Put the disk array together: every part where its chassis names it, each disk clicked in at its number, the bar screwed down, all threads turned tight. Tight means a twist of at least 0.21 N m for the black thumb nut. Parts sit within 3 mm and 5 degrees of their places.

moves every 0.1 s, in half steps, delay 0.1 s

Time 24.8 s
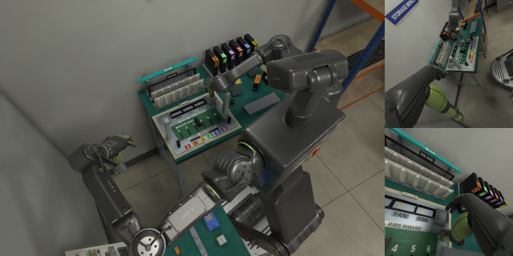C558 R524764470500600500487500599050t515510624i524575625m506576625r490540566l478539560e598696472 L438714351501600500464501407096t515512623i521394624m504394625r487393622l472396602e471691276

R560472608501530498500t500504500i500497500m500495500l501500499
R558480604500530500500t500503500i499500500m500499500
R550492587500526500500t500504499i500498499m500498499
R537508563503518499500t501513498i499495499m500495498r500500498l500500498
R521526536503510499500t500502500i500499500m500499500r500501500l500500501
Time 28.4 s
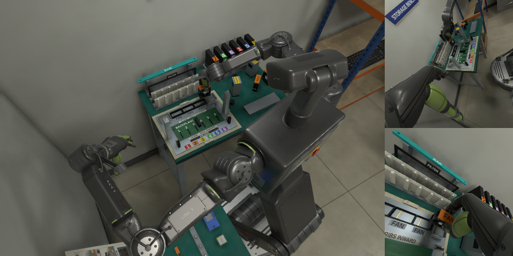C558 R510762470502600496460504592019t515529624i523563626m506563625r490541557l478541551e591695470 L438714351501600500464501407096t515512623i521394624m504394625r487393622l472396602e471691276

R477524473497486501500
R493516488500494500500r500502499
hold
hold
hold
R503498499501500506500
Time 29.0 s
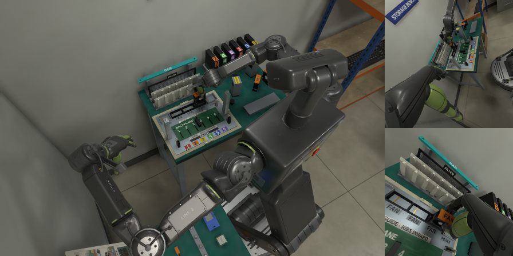C558 R507766466503600496454505589019t515529624i523563626m506563625r490543556l478542551e588697469 L438714351501600500464501407096t515512623i521394624m504394625r487393622l472396602e471691276

R503500499503500507500
R506508499
R504514501501500503500
R504516501
R503516499
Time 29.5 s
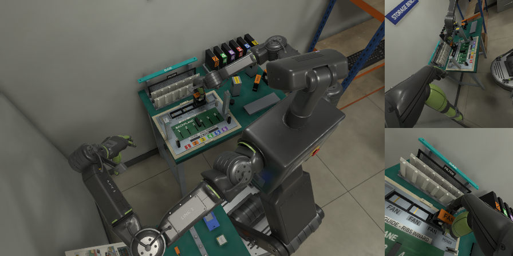C558 R507768466499600497454502589019t515529624i523563626m506563625r490543556l478542551e589699469 L438714351501600500464501407096t515512623i521394624m504394625r487393622l472396602e471691276

R503516499
R503514499
R503508499
hold
R503500499
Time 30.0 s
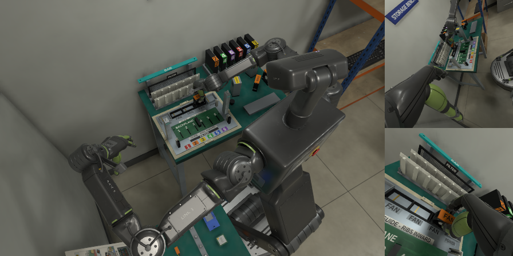C558 R507772466499600497454502589019t515529624i523563626m506563625r490543556l478542551e589701469 L438714351501600500464501407096t515512623i521394624m504394625r487393622l472396602e471691276

hold
R503502499t504532487i498481493m499485493
R503506499t505538482i497478491m499482491
R503514499t505539481
R503520499i496478491m500482491
R504526501t506539481
R504530501
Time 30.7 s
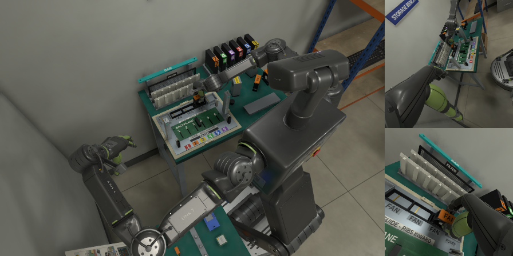C558 R506772466498600498454501589018t515529624i523562625m507563624r490543556l478542551e589702468 L438714350501600501464501407096t515512623i521394624m504394625r487393622l472396602e471691276

R506534499
R506538499
R504538501499500497500
hold
R506534499
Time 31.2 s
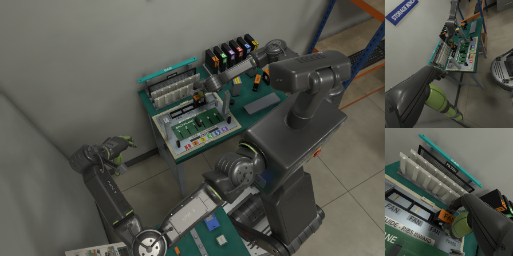C558 R506773466498600498454501589018t514528623i522561625m507562623r490543556l478542551e588702468 L439714350500600501464501407096t515512623i521394624m504394625r487393622l472396602e471691276

R506522499
R506508499
R504498501
R503492499
R504490498
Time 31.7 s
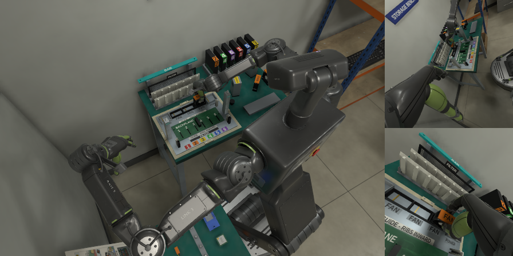C558 R507772466500600497454502589018t515528624i522562625m507562624r490543556l478542551e589701469 L438714351501600500464501407096t515512623i521394624m504394625r487393622l472396602e471691276

hold
R503492499
hold
Rt503531488i498483494m498486494
Rt501511497i500494498m499495498
Rt500499500i500501500m500501500
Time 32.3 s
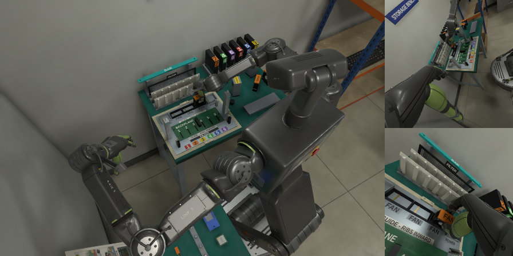C558 R507772466500600498454502589019t515528624i523562626m507563625r490543556l478542551e589701469 L438714351501600500464501407096t515512623i521394624m504394625r487393622l472396602e471691276

Rt500497500i500503500m501503500
Rt500496500i499505500m501505500
Rt500492500i500510500m500510500r500498504l500499504
Rt500494500m499507500r500499504l500499503
Rt500497500i501505499r500498507l501498505
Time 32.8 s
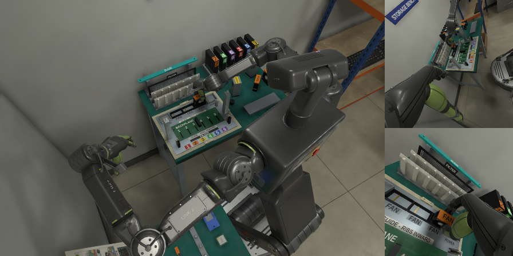C558 R507771466499600498454502589037t515520624i523572626m507572625r490541559l478541553e589701469 L438714351501600500464501407096t515512623i521394624m504394625r487393622l472396602e471691276

R503496499l500500503
R503480499i501500500r500500503l500500503
R504458501t500494500i500506500m500507500r500500502l500500502
R515446506500502500500t500488500i500512500m500513500r500500502
R531444511500506500500i500511500l500500501
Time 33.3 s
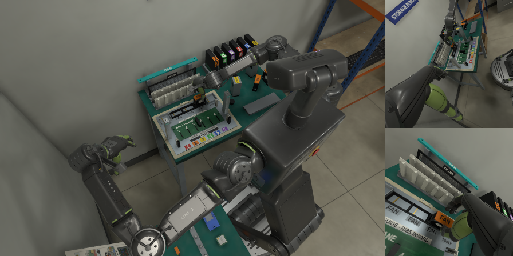C558 R507766467499600498454502589045t515517624i524577625m507577625r490541564l478540557e589698469 L438714351501600500464501407096t515512623i521394624m504394625r487393622l472396602e471691276

R559450523500510500500r500500502l500500501
R582462532500514500500r500500501
R600474538503516499500
R606484543503518499500l501499501
R608494544501518498500
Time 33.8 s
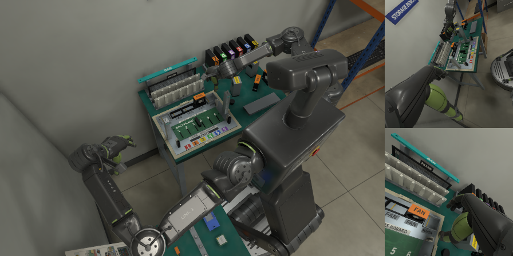C558 R526756474499600499465501594063t515508624i524586625m507586625r490540566l478540559e605692474 L438714351501600500464501407096t515512623i521394624m504394625r487393622l472396602e471691276

R607500541500518500500
R600502538500518500500
R589504533501516498500
R569506527501512498500
R548504518501508498500
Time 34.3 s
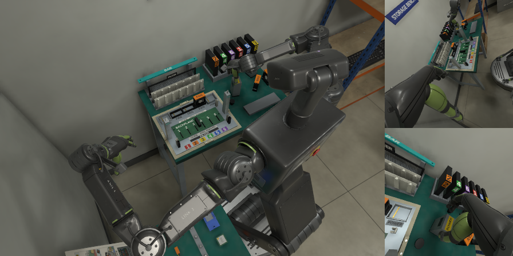C558 R553757485499600500481500598063t515507624i524586625m507586625r490540566l479539559e632691473 L438714351501600500464501407096t515512623i521394624m504394625r487393622l472396602e471691276

R525502510
hold
R503498499
hold
R503500499
R501516498
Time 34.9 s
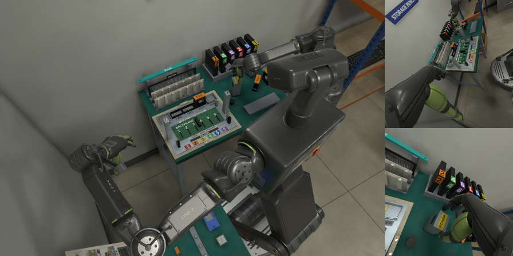C558 R556757486500600500482500598063t515507624i524586625m507586625r490540566l479539559e635691473 L438714351501600500464501407096t515512623i521394624m504394625r487393622l472396602e471691276

R502532497t500506500i500495500m500495500
R502538497500502500500
R503534499t500506500i500495500
R503520499500500500500t500505500i500495500m500495500
Ri500495500
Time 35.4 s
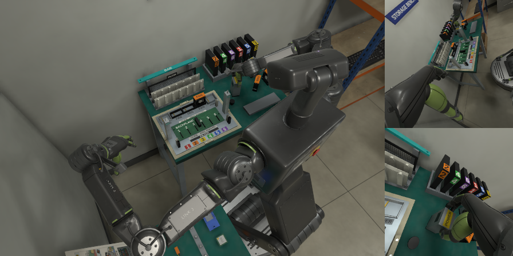C558 R556765486500600500483500599050t515514624i524580625m507580625r490540566l479539559e633694473 L438714351501600500464501407096t515512623i521394624m504394625r487393622l472396602e471691276

Rt500504500i500495500m500496500
Rt501500500i500499500m500500501
Rt501511499i499495499m500495499r500500499l500500499
Rt502523495i499489498m499489497r500500497l500500497
Rt502531492i499485497m499485495
Ri499485497m499486496r500500497l501501497
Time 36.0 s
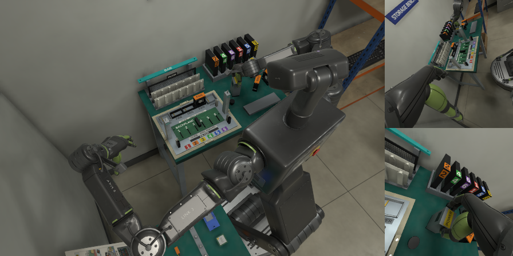C558 R556765486500600500483500598045t515517624i524577625m506577625r490540565l479539558e633694473 L438714351501600500464501407096t515512623i521394624m504394625r487393622l472396602e471691276

R503496499t502531492i499483497m500484496r500500497
R498480499500504500500r500500497l501501498
R492462497500512500500i498483497r500500497l500500498
R477456492502524501500
R467462485500536500500r500501497l500500498
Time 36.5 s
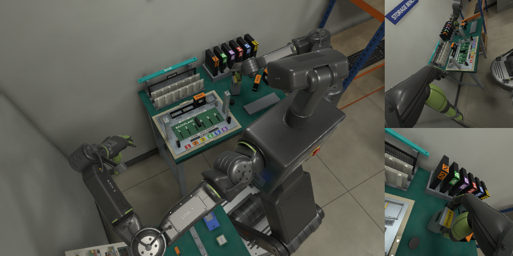C558 R555761485500600500489500599044t515517624i524576625m507576625r490540560l479540554e629693474 L438714351501600500464501407096t515512623i521394624m504394625r487393622l472396602e471691276

R456470482500546500500
R452476482500552500500
R450482481500554500500r499501498l500501499e396494497
R453486480500554500500e397484491
R452488482500554500500e399474485
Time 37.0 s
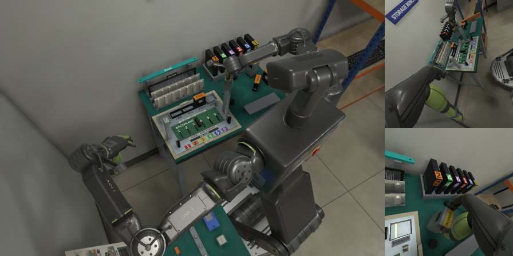C558 R542755481500600500533500594044t515517624i523576625m507576625r490542557l479541552e604692474 L438714351501600500464500407096t515512623i521394624m504394625r487393622l472396602e471691276

R453492480500554500500e404474478
R453492480501554498500e404478471
R453496480501554498500e410476466
R456502482500550500500e416480463
R460502485500544500500e426484462
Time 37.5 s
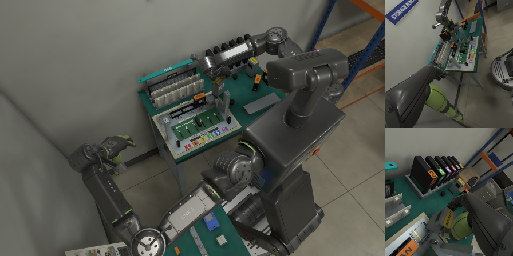C558 R529754476501600500575499566044t515517624i523576625m507576625r490542556l478541551e580686466 L438714351501600500464501407096t515512623i521394624m504394625r487393622l472396602e471690275

R470508487500536500500e442494468
R481508489500524500500e459504475
R493504496500512500500e480504487
hold
R502496501501500503500
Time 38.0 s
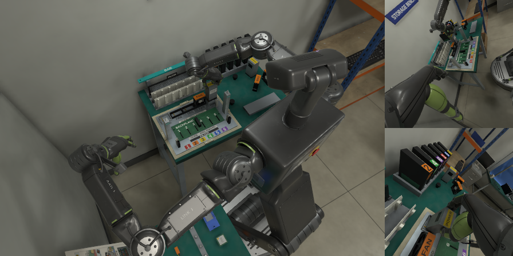C558 R522757473501600500588499547044t515517624i523576625m507576625r490542556l478541551e571686461 L438714351501600500464501407096t515512623i521394624m504394625r487393622l472396602e471691276

hold
R503496499
hold
R502496501
R501500503501502503500
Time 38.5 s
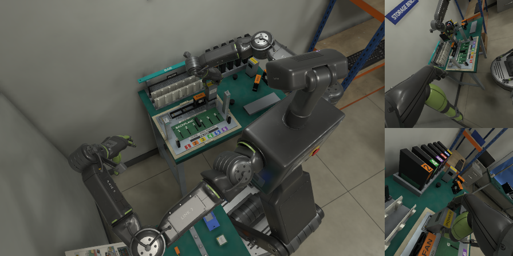C558 R522757474500600500588500547044t515517624i523576625m507576625r490542556l478541551e571686461 L438714351501600500464501407096t515512623i521394624m504394625r487393622l472396602e471691276

R502506501
R504512501
R503514499
R503516499
R504516498
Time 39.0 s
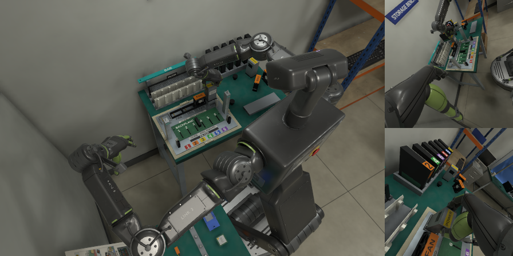C558 R522761474499600501589501546044t515517624i523576625m507576625r490542556l478541551e571688461 L438714351501600500464501407096t515512623i521394624m504394625r487393622l472396602e471691276

R503514499
R503506499
hold
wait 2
R503506499t503539487i499480496m499481494r500501499l500501499
R503512499t504541486i498479495m499480493
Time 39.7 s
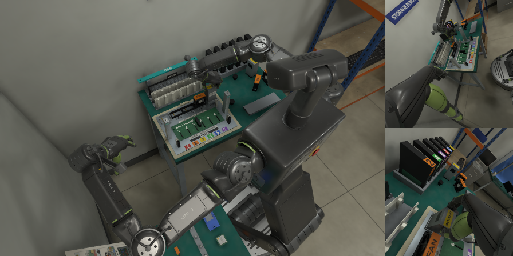C558 R522763474499600501589501546044t515517624i524576625m507576625r490542556l478541551e570689460 L438714351501600500464501407096t515512623i521394624m504394625r487393622l472396602e471691276

R504518498t504542485
R504524498
R504528501
R506532499
R504534498
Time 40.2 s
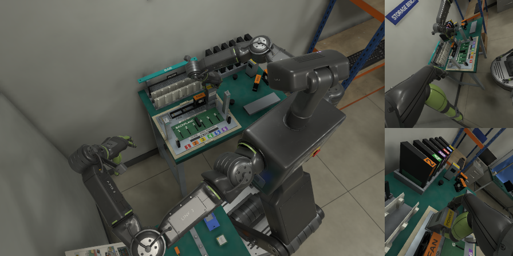C558 R522763474499600502589500546043t514518624i523576625m507576624r490543556l478542551e570690460 L438714350501600501464501407096t515512623i521394624m504394625r487393622l472396602e471691276

R504534498
hold
hold
R503520499
R503506499
R503498499
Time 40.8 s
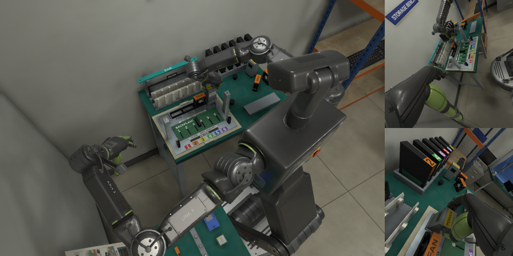C558 R522763474499600502589500546043t514517624i523576625m506576624r490543556l478542551e570690460 L438714350501600500464501407096t515512623i521394624m504394625r487393622l472396602e471691276

R504490498
R504490498
hold
hold
R503492499t502522495i499489498m500490497
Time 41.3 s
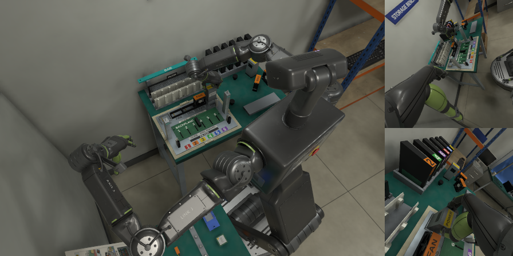C558 R522763474499600501589500546043t514517624i523576625m507576625r490543556l478542551e570689460 L438714351501600500464501407096t515512623i521394624m504394625r487393622l472396602e471691276

Rt499500500i499500500m500499500
Rt500498500i500502500m500502500
R503494499t500496500i500504500m500504500
Rt500489500i500510500m500510500r500499502l500499501
Rt501490500i500510500m500510500r500498506l501497503
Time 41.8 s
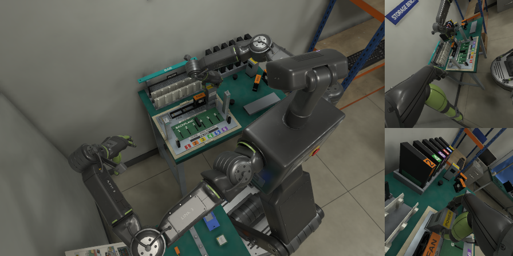C558 R522762474499600501589501546055t514511624i523582625m507582625r490542556l478542551e570689460 L438714351501600500464501407096t515512623i521394624m504394625r487393622l472396602e471691276

Rt501495500i500504500m500504500r500499504l500499504
Rt501500500r500499503l500499503
R503488499t500502500r500499505l501499505
R503466499
R512452503500504500500t500513500i501489500m500488500r500500504l501500504
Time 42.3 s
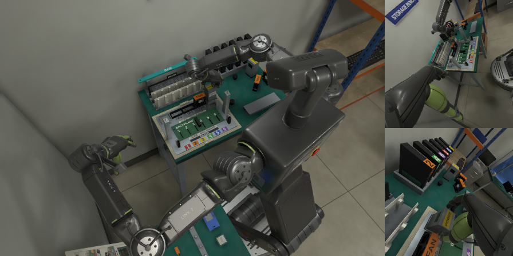C558 R522759474499600501589500546064t515507624i523586625m507586625r490540564l479539558e571687461 L438714351501600500464501407096t515512623i521394624m504394625r487393622l472396602e471691276

R529450507500510500500i501488500l500500502
R555460515500518500500t500506500i500494500m500493500e536460522
R583476527500528500500t501510499i499496499m499496499r500500499l500500499e550448526
R603492536500536500500t500502500i500498500m500498500r500500501l501500500e568460532
R612504537498540499500t500503500i500497500m500497500r500500501
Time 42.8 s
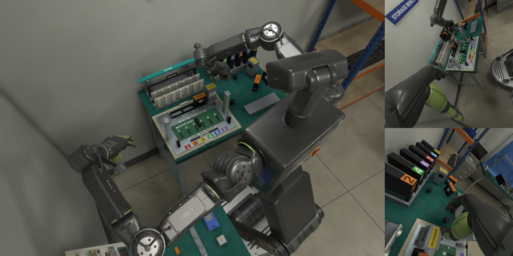C558 R538751480499600501596501527037t516522624i523574625m506574625r490540565l479539559e583677467 L438714351501600500464501407096t515512623i521394624m504394625r487393622l472396602e471691276

R615514537498542499500t501516496i499489498m500490498r500500498l500500499
R615520537498542499500t500499500i500499500m500500501r500501500l500500501
R613526536500540500500i500503501m500503501r500500501l500500501
R611530536500540500500t499491502i501506501r500500501l500500501
R606532536500538500500
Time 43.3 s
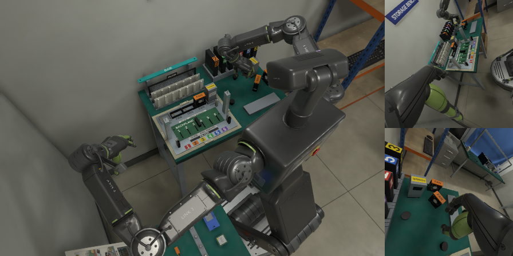C558 R568757489499600501599501489036t515521624i524573626m506573626r490540566l479539560e608679474 L438714351501600500464501407096t515512623i521394624m504394625r487393622l472396602e471691276

R599534533498536499500
R580534525498528499500
R556530516501520498500
R535520509501512498500
hold
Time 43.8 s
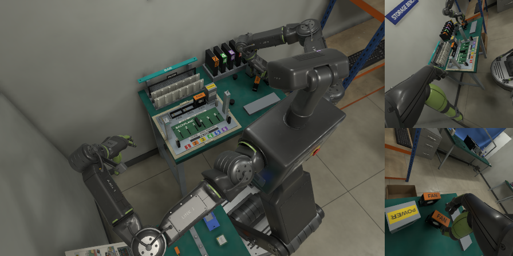C558 R586766495500600500594500467038t515520625i524573625m506573626r490540566l479539560e621684475 L438714351501600500464501407096t515512623i521394624m504394625r487393622l472396602e471691276

R503500499
hold
hold
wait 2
R500500500
hold
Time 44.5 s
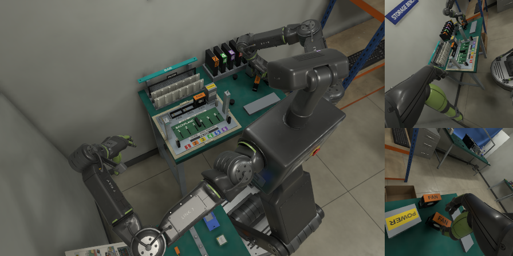C558 R587766495500600500594500466038t515520625i524573625m506573626r490540566l479539560e621684475 L438714351501600500464501407096t515512623i521394624m504394625r487393622l472396602e471691276

hold
hold
R504514498
R504530498501500503500t500506500i500495500m500494500
R504538498
R503534499t500506500i500495500m500494500
